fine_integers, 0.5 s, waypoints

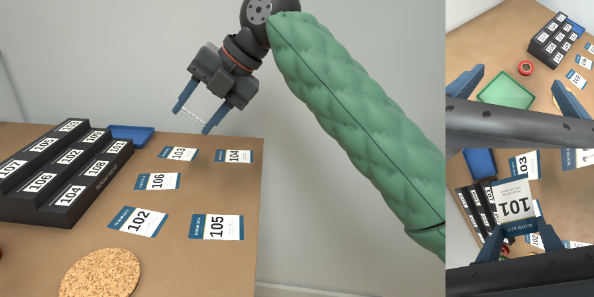R 768 -124 130, 50 33 -80, -66 -45 -60, 53. L 745 320 211, 71 -34 -62, -46 -89 -4, 110. Camera 410 195 338, 58 -64 -50, -75 -67 -1
76805,-12395,12999,-22510,11954,-4119,5339,74469,31963,21116,26013,-6558,12737,11000

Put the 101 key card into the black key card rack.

84181,-9278,15162,-16326,15688,-2467,5043,74448,31952,21122,26016,-6569,12751,11000
